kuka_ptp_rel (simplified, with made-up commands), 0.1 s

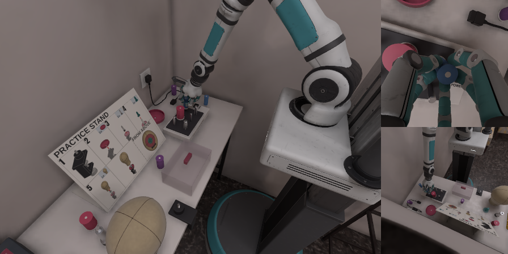R joints 18 43 116 -2 -2 110, 587 -166 123, 38 -12 -92, -55 -83 -12, 22, tips 0 -19 147, 20 -7 146, 11 15 146, -11 16 147, -18 -6 146. Torso joints 836. Base. Camera 204 607 772, 30 -65 -70, -90 -44 3

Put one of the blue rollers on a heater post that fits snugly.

PTP_REL {A1 -0.01, A2 0.41, A3 -0.15, A4 0.15, A5 -0.26, A6 -0.14}
GRIP(7.1)
